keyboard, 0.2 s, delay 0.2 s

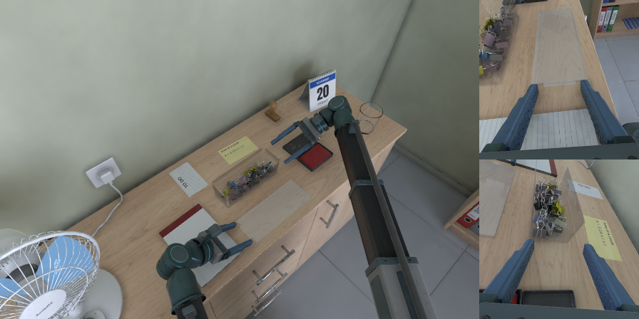R 122 813 667, -81 47 -36, -51 -25 82, 70. L -18 835 376, 63 56 53, 64 0 -77, 60. Camera 858, -2 79 61, 100 2 0

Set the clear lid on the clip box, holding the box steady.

R> z10 L> d3 f1 w3
